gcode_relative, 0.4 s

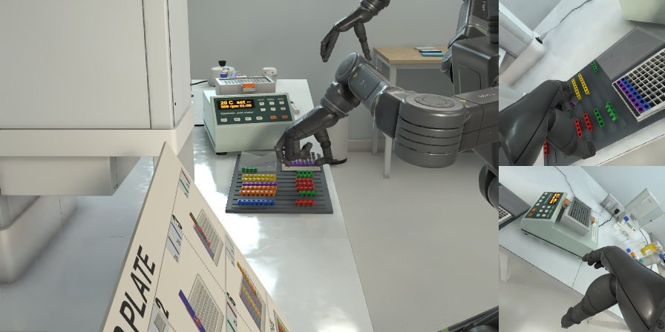R 343 -343 1060, 0 0 -100, 100 0 0, 96, tips 15 -12 123, 21 106 124, 4 106 125, -13 107 122, -28 104 102. L 480 122 894, 0 0 -100, -100 0 0, 31, tips 16 -15 109, 16 -79 111, 6 -44 74, -10 -40 66, -22 -39 60. Base. Camera 538 1297 1280, 5 -95 -31, -100 -4 -1

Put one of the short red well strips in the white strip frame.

T2 G91 G1 X0.5 Y4.1 Z-2.6 A0.0 B0.0 C0.0 S22.2
T2 M100 (thumb) 0.0 -4.4 -1.8
T2 M100 (index) 0.8 2.7 -1.6
T2 M100 (ring) 0.0 0.0 -1.1
T2 M100 (little) 0.4 0.0 -1.0
